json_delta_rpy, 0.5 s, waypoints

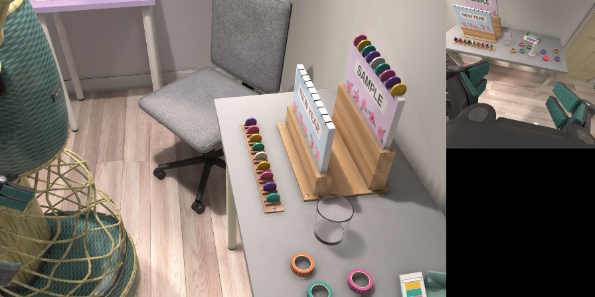R 383 -585 359, 78 20 -60, 16 -98 -12, 112. Camera 702 -959 874, -4 74 -67, 100 4 -2

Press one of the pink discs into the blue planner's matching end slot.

{"arm": {"position": {"x": 164.2, "y": 36.2, "z": 6.3}, "rotation": {"roll": 18.1, "pitch": -24.9, "yaw": -19.4}}}
